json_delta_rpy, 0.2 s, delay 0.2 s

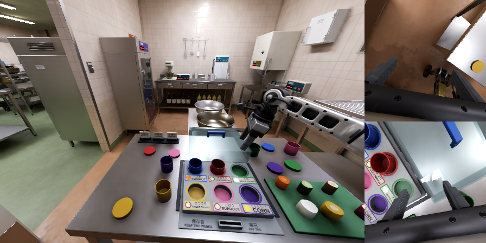R 541 -297 115, 12 27 -96, 90 -43 0, 69. L 307 428 219, 14 4 -99, 26 -96 -1, 110. Base. Camera 131 -6 428, 89 -6 -45, -7 -100 0

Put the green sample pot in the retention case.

{"right": {"position": {"x": 16.0, "y": -37.2, "z": -7.5}, "rotation": {"roll": -0.2, "pitch": 0.2, "yaw": -4.3}}}
